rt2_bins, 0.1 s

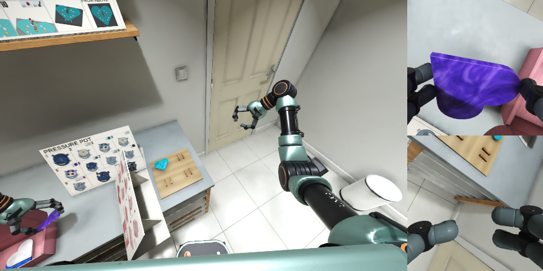R 624 -200 1155, 12 60 -79, 44 68 58, 28, tips 0 -23 130, 12 22 131, -12 23 131. L 281 640 965, -10 -26 -96, -76 64 -9, 79, tips 0 51 146, 12 -45 147, -12 -46 147. Base. Head -3 48. Camera 132 -2 1620, 67 -4 -75, -5 -100 0

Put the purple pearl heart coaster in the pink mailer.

0 128 128 128 128 128 128 198 128 128 128 128 128 128 128 128 128 116 139 121 135 129 133 125 128 128 128 128 128 128 128 128 128 128 128 128 128 128
